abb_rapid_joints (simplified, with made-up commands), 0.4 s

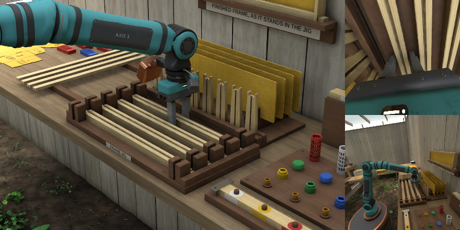R joints 22 12 97 0 71 -95, 717 -260 853, 0 0 -100, -96 29 0, 38. Base. Camera -499 -1037 1550, 76 50 -43, 54 -84 -2
MoveAbsJ [21.6,12.1,96.5,0.0,71.2,-94.7], v10, fine, tool0;
g_MoveTo 37.6;
Set_base [0.0,0.0,0.0];

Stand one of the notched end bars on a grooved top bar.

MoveAbsJ [22.5,11.4,89.6,0.0,78.8,-95.6], v150, fine, tool0;
g_MoveTo 25.7;
